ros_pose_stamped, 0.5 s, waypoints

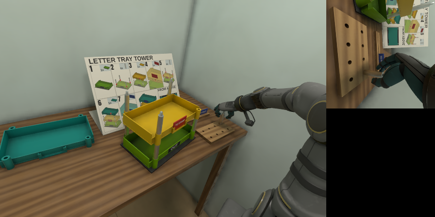R 350 -336 63, 12 -52 -85, 97 23 0, 25, tips 13 20 104, 20 58 105, 5 58 105. Camera 172 360 450, 52 -68 -51, -75 -66 12
pose: {position: {x: 0.3497, y: -0.3360, z: 0.0627}, orientation: {x: 0.595, y: 0.754, z: -0.173, w: 0.216}}
gripper: {position: 0.0248}
thumb: {thumb_x: 0.0126, thumb_y: 0.0204, thumb_z: 0.1044}
index: {index_x: 0.0197, index_y: 0.0579, index_z: 0.1050}
middle: {middle_x: 0.0054, middle_y: 0.0577, middle_z: 0.1049}

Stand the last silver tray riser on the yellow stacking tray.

pose: {position: {x: 0.3498, y: -0.3359, z: 0.0628}, orientation: {x: 0.595, y: 0.754, z: -0.173, w: 0.216}}
gripper: {position: 0.0094}
thumb: {thumb_x: 0.0133, thumb_y: 0.0297, thumb_z: 0.1038}
index: {index_x: 0.0184, index_y: 0.0510, index_z: 0.1045}
middle: {middle_x: 0.0036, middle_y: 0.0499, middle_z: 0.1029}
